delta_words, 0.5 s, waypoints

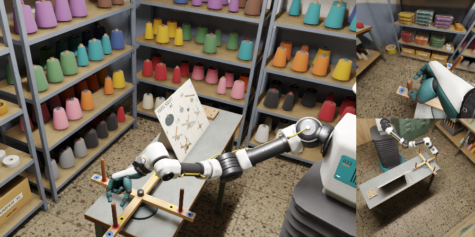R -171 868 835, -19 84 -51, -90 6 43, 21, tips 14 22 125, 15 72 126, 7 44 74, -10 41 65, -22 40 58. Base. Camera 1044, 3 52 85, 100 -6 0

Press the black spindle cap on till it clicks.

R right 24 up 24 away 44 cw 4 open 1t500500500i500501500m500500500r500499501l501500501 B500500500
